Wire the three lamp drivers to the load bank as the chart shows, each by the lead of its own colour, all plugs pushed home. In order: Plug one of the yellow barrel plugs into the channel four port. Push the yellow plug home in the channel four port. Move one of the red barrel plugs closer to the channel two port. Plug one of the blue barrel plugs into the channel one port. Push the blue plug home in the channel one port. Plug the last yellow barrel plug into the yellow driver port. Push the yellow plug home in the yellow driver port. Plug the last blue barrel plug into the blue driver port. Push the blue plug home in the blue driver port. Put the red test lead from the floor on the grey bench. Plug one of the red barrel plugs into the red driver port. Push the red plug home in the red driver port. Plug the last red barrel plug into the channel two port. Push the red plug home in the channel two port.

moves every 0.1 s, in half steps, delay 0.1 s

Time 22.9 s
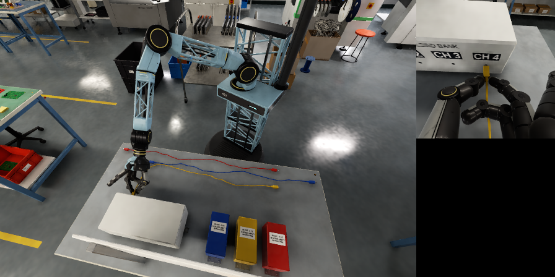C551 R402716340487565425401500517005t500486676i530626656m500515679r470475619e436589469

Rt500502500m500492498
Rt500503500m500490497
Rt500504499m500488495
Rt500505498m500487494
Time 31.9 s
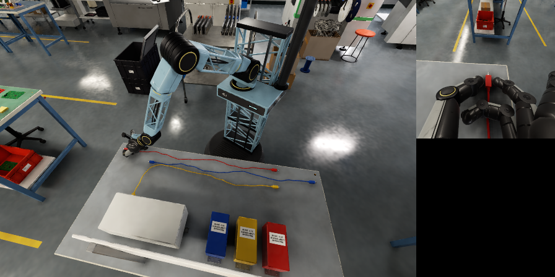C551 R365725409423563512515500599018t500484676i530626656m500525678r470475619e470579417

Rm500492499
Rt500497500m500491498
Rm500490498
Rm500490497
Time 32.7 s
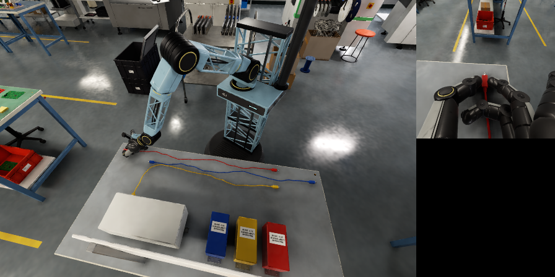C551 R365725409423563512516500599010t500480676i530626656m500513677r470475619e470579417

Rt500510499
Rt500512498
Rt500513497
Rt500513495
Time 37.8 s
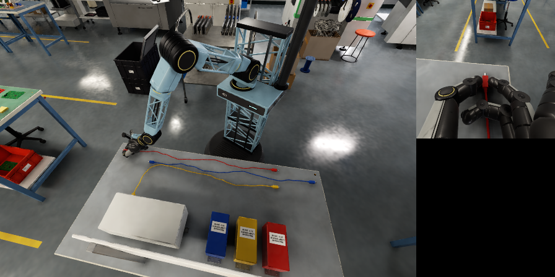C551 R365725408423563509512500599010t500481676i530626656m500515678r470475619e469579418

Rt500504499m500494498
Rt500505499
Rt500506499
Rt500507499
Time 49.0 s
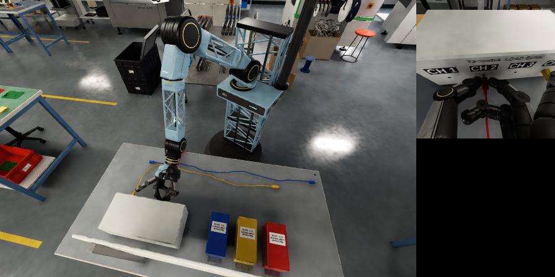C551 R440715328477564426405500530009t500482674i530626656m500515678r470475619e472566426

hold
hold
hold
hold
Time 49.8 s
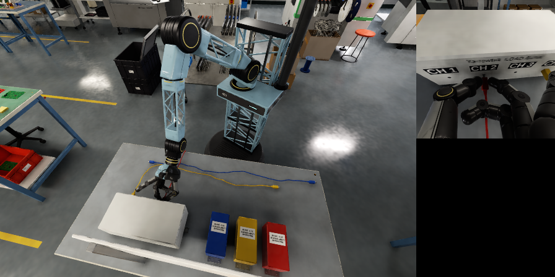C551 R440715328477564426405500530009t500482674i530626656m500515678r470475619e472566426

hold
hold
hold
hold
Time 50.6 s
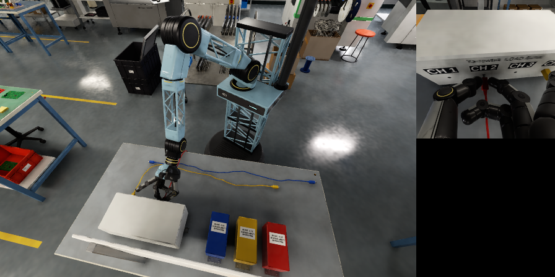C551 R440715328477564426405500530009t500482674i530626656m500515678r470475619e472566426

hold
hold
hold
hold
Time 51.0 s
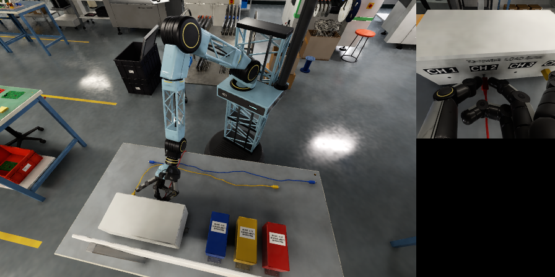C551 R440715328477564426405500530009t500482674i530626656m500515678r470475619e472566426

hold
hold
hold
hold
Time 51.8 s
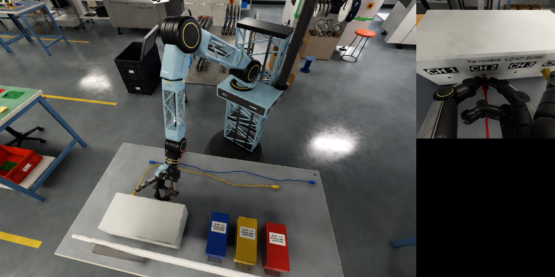C551 R440715328477564426405500530009t500482674i530626656m500514678r470475619e472566426

hold
hold
hold
hold
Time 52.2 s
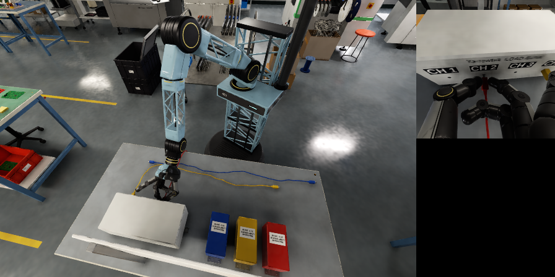C551 R440714328477564426405500530009t500482674i530626656m500514678r470475619e472566426

hold
hold
hold
hold
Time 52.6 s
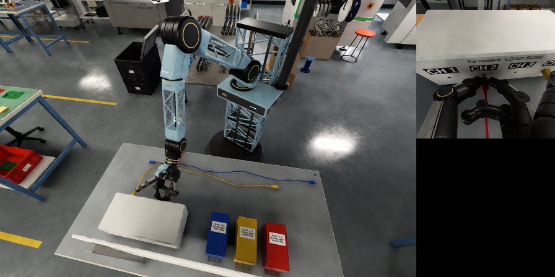C551 R440715328477564426405500530009t500482674i530626656m500514678r470475619e472566426

hold
hold
hold
hold
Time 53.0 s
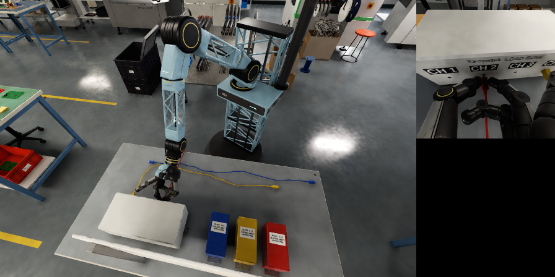C551 R440715328477564426405500530009t500482674i530626656m500514678r470475619e472566426

hold
hold
hold
hold
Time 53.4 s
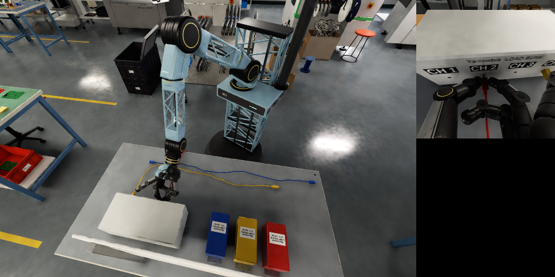C551 R440714328477564426405500530009t500482674i530626656m500514678r470475619e472566426

hold
hold
hold
hold
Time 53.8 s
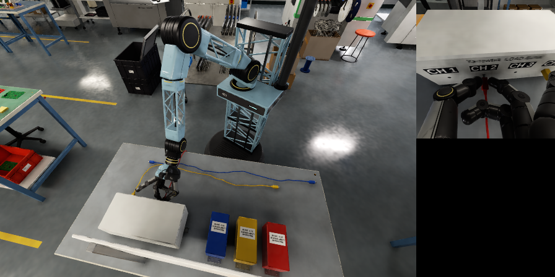C551 R440715328477564426405500530009t500482674i530626656m500514678r470475619e472566426

hold
hold
hold
hold
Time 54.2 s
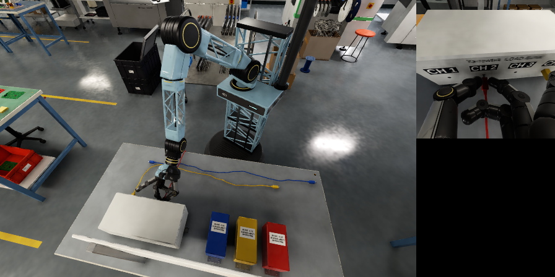C551 R440715328477564426405500530009t500482674i530626656m500514678r470475619e472566426

hold
hold
hold
hold
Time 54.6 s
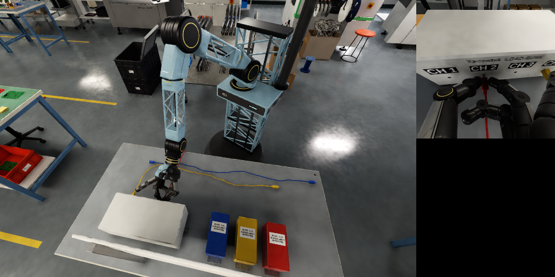C551 R440715328477564426405500530009t500482674i530626656m500514678r470475619e472566426

hold
hold
hold
hold
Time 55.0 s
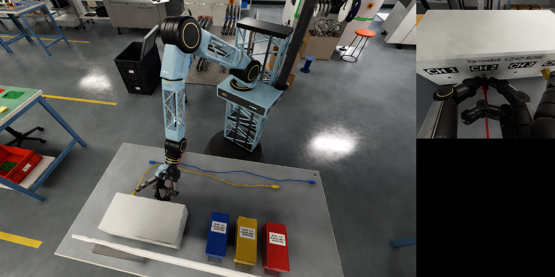C551 R440714328477564426405500530009t500482674i530626656m500514678r470475619e472566426

hold
hold
hold
hold
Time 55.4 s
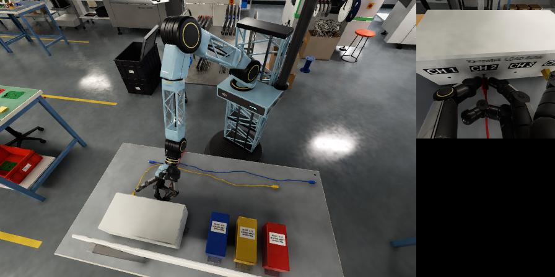C551 R440715328477564426405500530009t500482674i530626656m500514678r470475619e472566426

hold
hold
hold
hold
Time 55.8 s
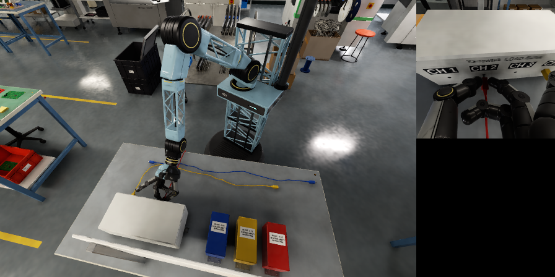C551 R440715328477564426405500530009t500482674i530626656m500514678r470475619e472566426

hold
hold
hold
hold
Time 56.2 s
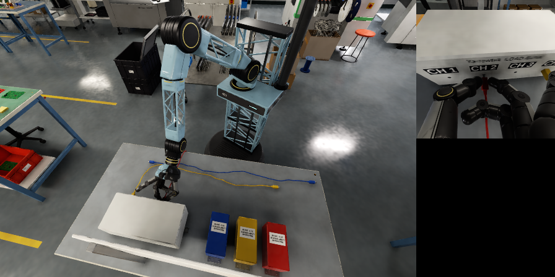C551 R440714328477564426405500530009t500482674i530626656m500514678r470475619e472566426

hold
hold
hold
hold
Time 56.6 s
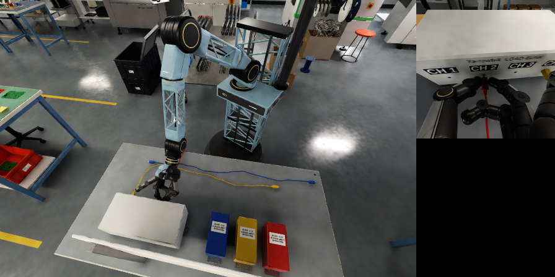C551 R440714328477564426405500530009t500482674i530626656m500514678r470475619e472566426

hold
hold
hold
hold
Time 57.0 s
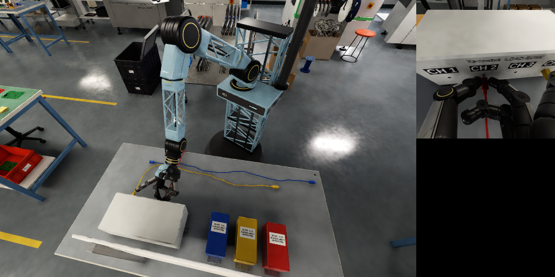C551 R440714328477564426405500530009t500482674i530626656m500514678r470475619e472566426

hold
hold
hold
hold
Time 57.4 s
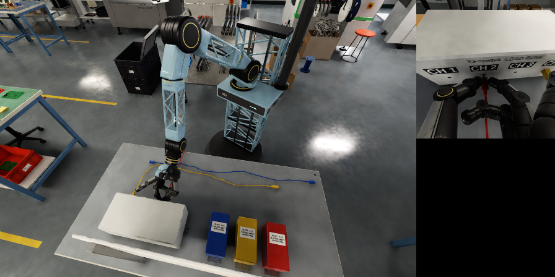C551 R440714328477564426405500530009t500482674i530626656m500514678r470475619e472566426

hold
hold
hold
hold
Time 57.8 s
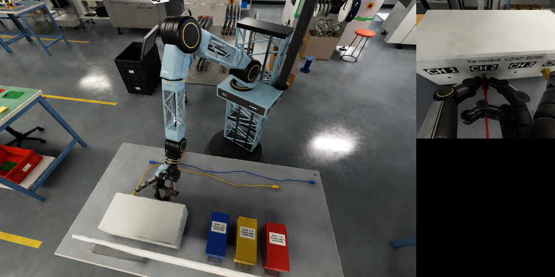C551 R440714328477564426405500530009t500482674i530626656m500514678r470475619e472566426

hold
hold
hold
R500500500503500500500
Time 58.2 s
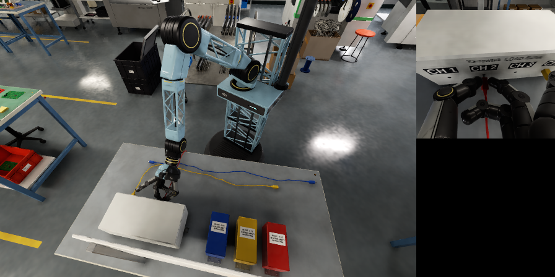C551 R440714328477564426405500530009t500482674i530626656m500514678r470475619e472566426

R500498500
R500498497506500499500
R500498497507500498500
R500498497507500498500t500500502
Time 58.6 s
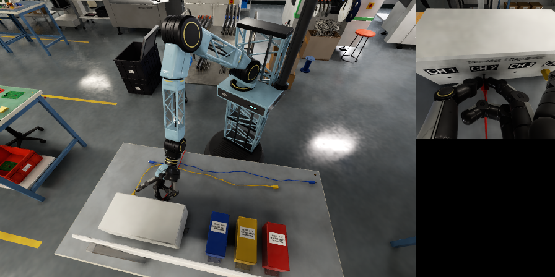C551 R440714327477566428405499530002t500484673i530626656m500510676r470475619e473565426

R501496498508500499500
R500500500499500502500
hold
Rt500501500
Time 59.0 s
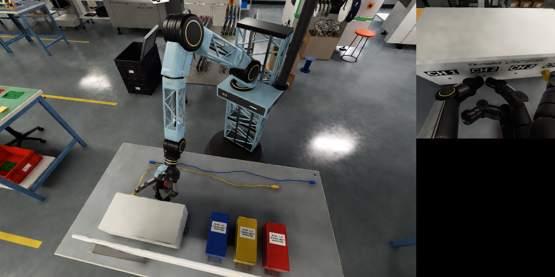C551 R440714327477567429405499530002t500484675i530626656m500509676r470475619e473565426

Rt500502499
Rt500503498
Rt500503498
hold
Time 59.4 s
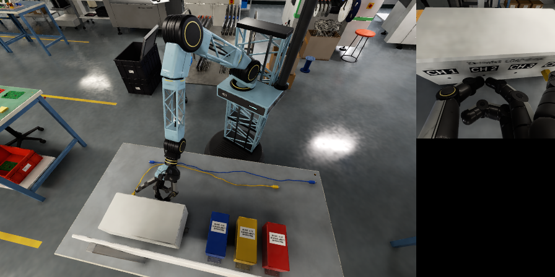C551 R440714327477566429405499530000t500487673i530626656m500509676r470475619e473565426

Rt500502499
Rt500503498
Rt500501498
Rt500500499
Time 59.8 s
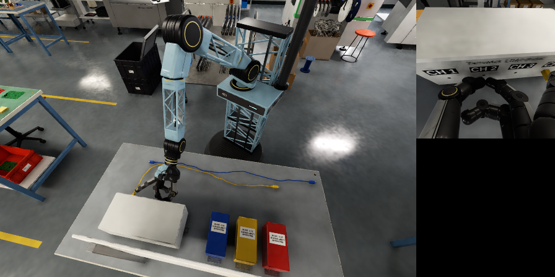C551 R440714327477566429405499530000t500488671i530626656m500509676r470475619e473565426

Rt500500499
Rt500500499
Rt500501499
Rt500501498
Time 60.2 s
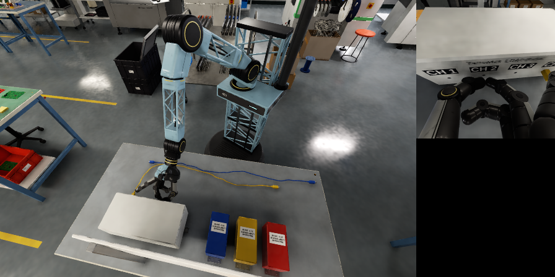C551 R440714327477566429405499530000t500488671i530626656m500509676r470475619e473565426

hold
Rt500502498
Rt500502498
Rt500503498
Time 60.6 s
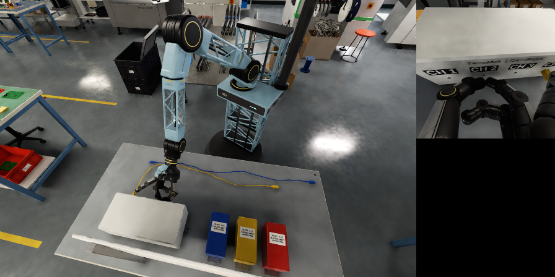C551 R440714327477566429405499530000t500489669i530626656m500509676r470475619e473565426

Rt500503498
Rt500503498
Rt500503498
Rt500503498
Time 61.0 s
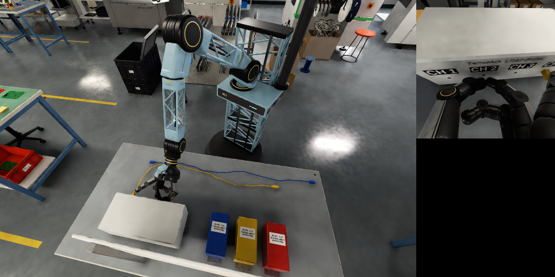C551 R440714327477566429405499530000t500490668i530626656m500510676r470475619e473565426

Rt500503498
Rt500502498
Rt500502498
hold
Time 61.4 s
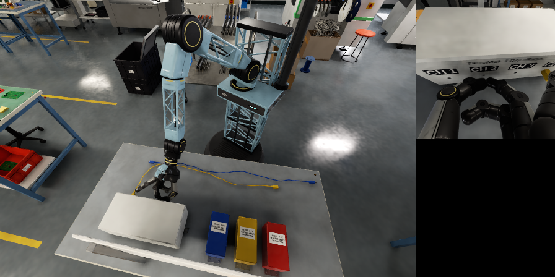C551 R440714327477566429405499530000t500491667i530626656m500510676r470475619e473565426

hold
hold
Rm500507501
hold
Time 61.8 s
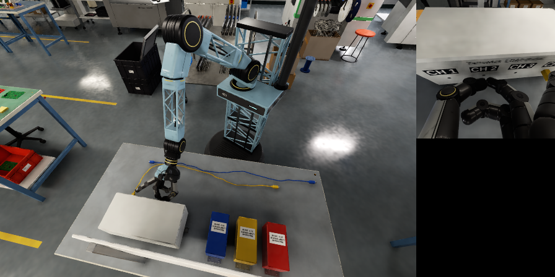C551 R440714327477566429405499530000t500492666i530626656m500512676r470475619e473565426

Rm500508500
Rm500508501
Rm500509501
Rm500508501
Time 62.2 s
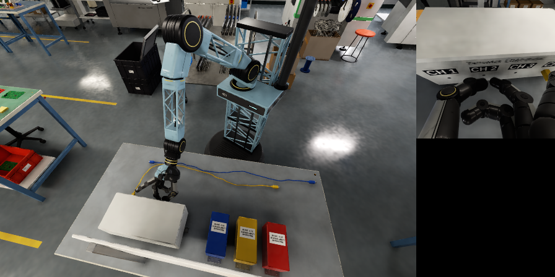C551 R440714327477566429405499530007t500493665i530626656m500523678r470475619e473565426

hold
hold
hold
R502488507t500498502
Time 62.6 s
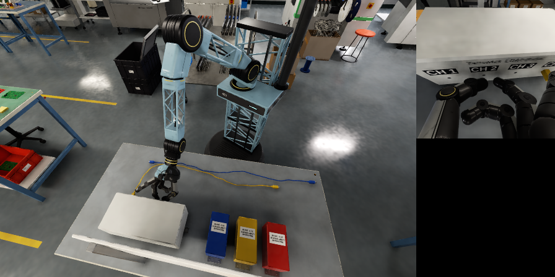C551 R440714327477566429405499530011t500492668i530626656m500527678r470475619e473565426

R506476515498502499500t500493507
R506462531497512500500t500494506
R503458541497522500500t500495505
R500462551496530502500t500496503
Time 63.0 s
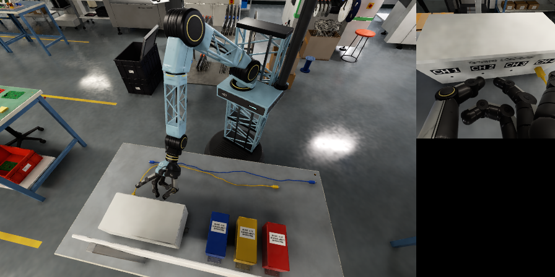C551 R441707334471565430408500539018t500486674i530626656m500527678r470475619e478558428

R490468559495536503500t500497503
R486480561495540503500
R485488557496542505500
R483494553496542505500
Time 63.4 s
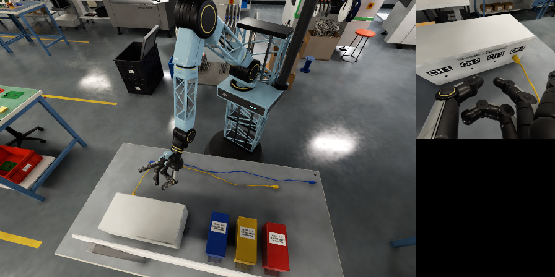C551 R438703345452562438421500561020t500483676i530626656m500527678r470475619e489552425

R481498552496540505500
R481500549498540506500e550500461
R479502548499542504500e551504459
R482504545500542503500
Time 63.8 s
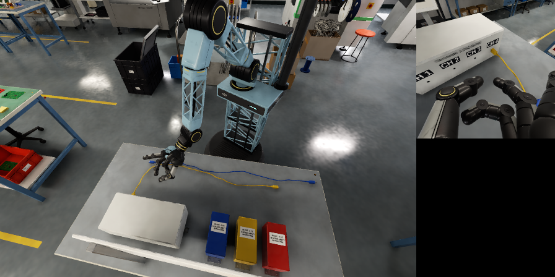C551 R434703355436560452440501580020t500483676i530626656m500527678r470475619e497552419

R479506545500542503500
R478508546500542503500
R477510544502542501500
R477512544501542498500
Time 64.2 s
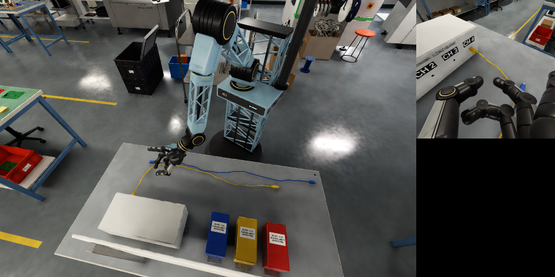C551 R429705364425559471464501593020t500483676i530626656m500527678r470475619e504553414

R475512544501542498500
R473516545503542497500
R471518546503542497500
R468524549501542496500
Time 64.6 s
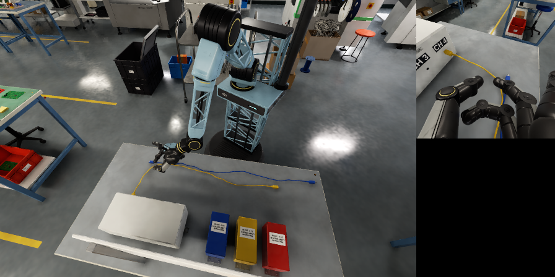C551 R423708374421561493491501600020t500483676i530626656m500527678r470475619e506557409

R465530549501540496500
R462536547501534496500
R462540541501526496500
R469536529500516497500e477532484
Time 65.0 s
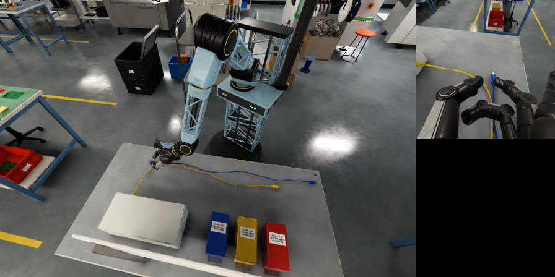C551 R416715383423563509513501599020t500483676i530626656m500527678r470475619e502563406

R479530516
R489520507
R493512505
R496504502
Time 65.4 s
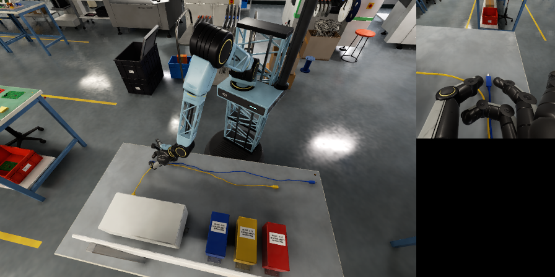C551 R413719385424564510514501599020t500483676i530626656m500527678r470475619e499567404

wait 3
R500500500
hold
hold
R496508505501496498500
R494518508501492498500
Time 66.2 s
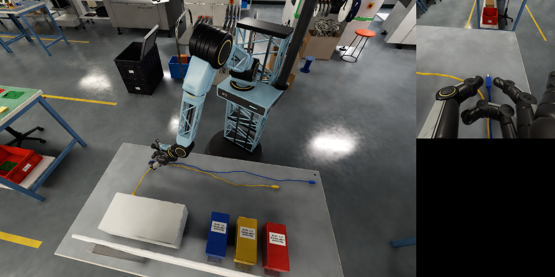C551 R413719385424564510513501599020t500483676i530626656m500527678r470475619e499567404

R492524509500490500500
R495522506500492500500
R497518503500494500500
R499514502
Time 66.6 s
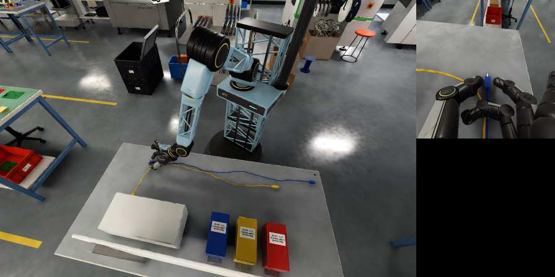C551 R412724386423564506508500600020t500483676i530626656m500527678r470475619e496570403

R502510501
R500506500
hold
R500502500
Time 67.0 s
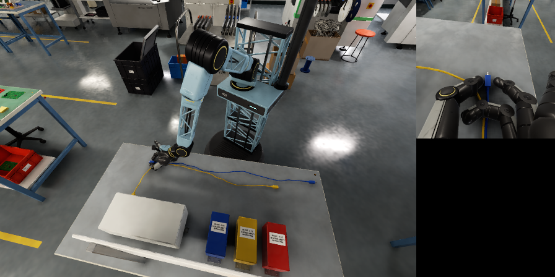C551 R412725386423564505507500600020t500484676i530626656m500527678r470475619e496571403

hold
Rt500499500
hold
Rt500498500m500493500
hold
Rm500493500
Rm500492499
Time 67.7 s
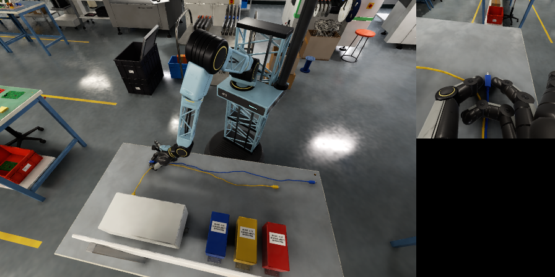C551 R412725386423564505507500600013t500483675i530626656m500520678r470475619e496571403

Rt500498501m500491498
Rt500499501m500491498
Rm500491498
R500502500t500501501m500491498
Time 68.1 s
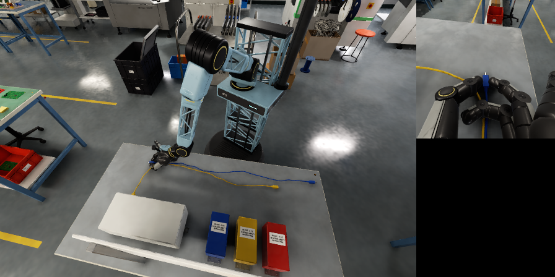C551 R412725386423564505507500600010t500482676i530626656m500515678r470475619e496571403

Rt500502501m500492498
Rt500504501
Rt500505499
Rt500506498
Rt500506496
Rt500506495
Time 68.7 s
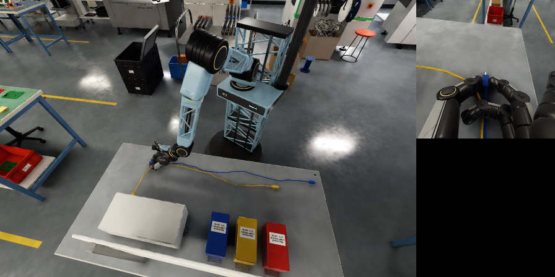C551 R412725386423564505507501600009t500483677i530626656m500515679r470475619e496571403

R498496496t500507494
R499486489
R499472479500494500500
R503462471499488502500t500507498
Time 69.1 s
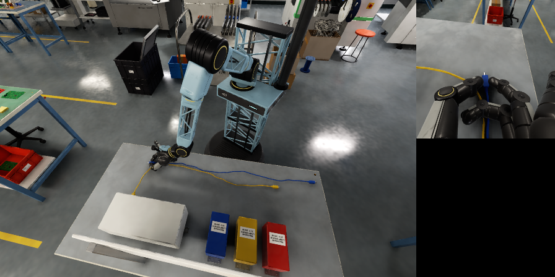C551 R412723384423564505506500600009t500484674i530626656m500516679r470475619e497569403

R507452462500480503500
R515448456500472503500
R525450453499466504500
R532458454498464506500
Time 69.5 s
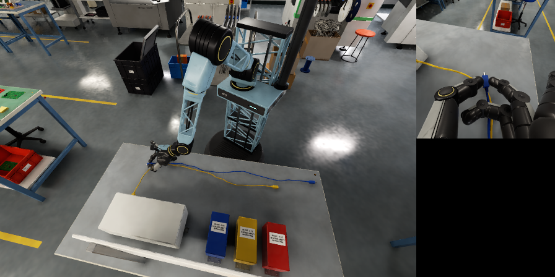C551 R415713375422562491488500599009t500484674i530626656m500516679r470475619e500561408

R538468456498462506500
R541474459499462504500
R542480464497462503500
R543486466497460503500
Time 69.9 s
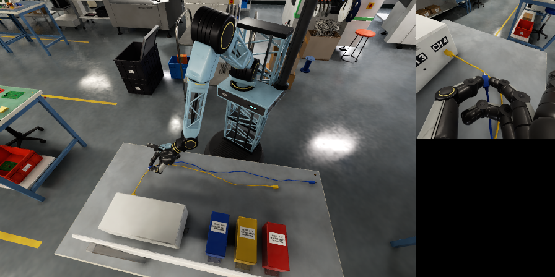C551 R422707367424560473467500594009t500484674i530626656m500517679r470475619e501556413

R544490468499460502500
R544492468499460502500
R545494470498460499500
R545498470498460499500
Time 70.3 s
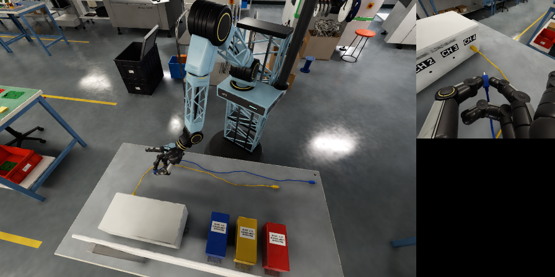C551 R431705360433558454443500582009t500484674i530626656m500517679r470475619e497553418

R544498471500460497500
R546500468500460497500e477496525
R546502468503460497500e477498522
R548506467503462497500e474500523
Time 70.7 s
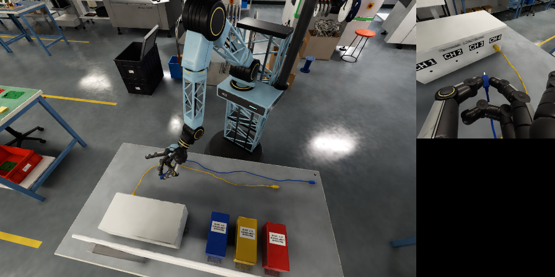C551 R442705353451560437421500561009t500484674i530626656m500517679r470475619e493552422

R549508465504462495500e470502522
R552512462504460495500e471506520
R553514453505460497500e471510513
R554520449505462497500e472516506
